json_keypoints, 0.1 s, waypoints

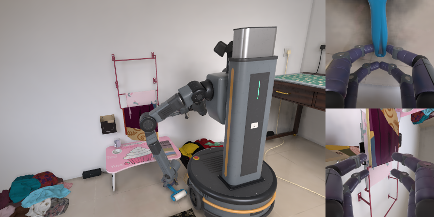R 444 293 592, 60 76 -24, -78 62 1, 56, tips 22 -38 175, 22 37 176, -22 37 176, -22 -37 176. L 256 387 28, 42 8 -90, -23 97 -2, 23, tips 22 22 175, 22 -20 175, -22 -7 171, -22 7 171. Camera -939 736 1102, 91 -26 -32, -29 -96 -5
{"right": {"points": [372.0, 201.8, 620.6, 473.6, 270.0, 591.5, 414.3, 316.8, 592.2], "thumb": [22.4, -37.7, 175.5], "index": [22.1, 37.0, 175.6], "middle": [-22.1, 37.2, 176.0], "ring": [-22.1, -37.2, 175.8]}, "left": {"points": [205.7, 377.8, 136.1, 251.3, 408.0, 27.2, 261.3, 366.3, 28.2], "thumb": [21.7, 21.8, 175.3], "index": [22.1, -20.4, 175.5], "middle": [-22.1, -7.3, 171.0], "ring": [-22.1, 6.9, 171.1]}}

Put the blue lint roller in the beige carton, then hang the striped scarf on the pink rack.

{"right": {"points": [372.5, 201.8, 622.0, 473.6, 270.2, 591.5, 414.3, 316.6, 592.2], "thumb": [22.4, -37.8, 175.4], "index": [22.1, 37.1, 175.5], "middle": [-22.1, 37.4, 175.9], "ring": [-22.1, -37.3, 175.8]}, "left": {"points": [203.6, 378.7, 140.0, 251.1, 401.5, 31.3, 257.6, 374.1, 32.1], "thumb": [21.7, 9.7, 171.8], "index": [22.1, -3.4, 169.4], "middle": [-22.1, -3.8, 170.0], "ring": [-22.1, 3.4, 170.0]}}
